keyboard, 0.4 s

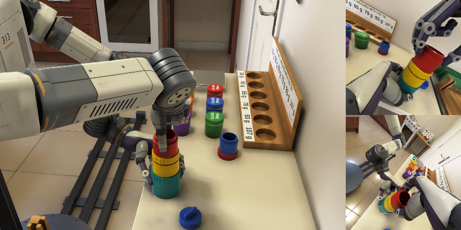R -21 427 577, 0 100 1, 3 -1 100, 52, tips 15 13 124, 24 79 125, 6 81 125, -10 43 56, -22 41 51. L -21 545 586, 35 46 -82, -92 0 -39, 58, tips 16 -11 124, 24 -84 125, 6 -84 125, -11 -43 56, -22 -42 51. Base. Camera 582, 0 54 84, 100 0 0

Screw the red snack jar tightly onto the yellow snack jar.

R> q37 z14 thumb 0 -3 0 index 0 4 0 middle 0 2 0 ring 0 -2 5 little 0 -1 4 L> x15
